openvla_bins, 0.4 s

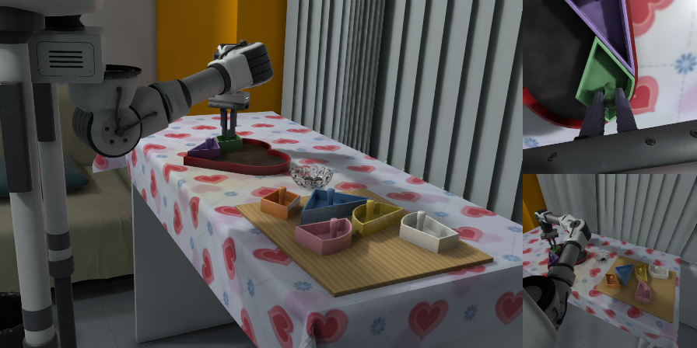R -97 -125 1671, -3 95 30, -95 -12 30, 14. Base. Camera 456, 4 -95 -31

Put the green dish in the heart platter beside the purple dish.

128 128 128 128 127 128 87 128 128 128
